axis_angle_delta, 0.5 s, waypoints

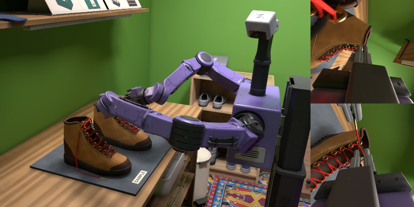R 624 93 207, 93 -10 -36, 34 -15 93, 12. L 639 184 218, 50 -78 -37, 37 -20 91, 3. Base. Camera 58 1267 671, 30 -89 -34, -94 -33 4

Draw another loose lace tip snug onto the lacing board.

right position: 0.6 -2.2 1.1; rotation: -0.56 -0.08 0.82 11.3
left position: -6.1 8.7 6.2; rotation: 0.14 0.87 0.47 12.3; gripper: 0.0
base: 0.0 0.0 0.0
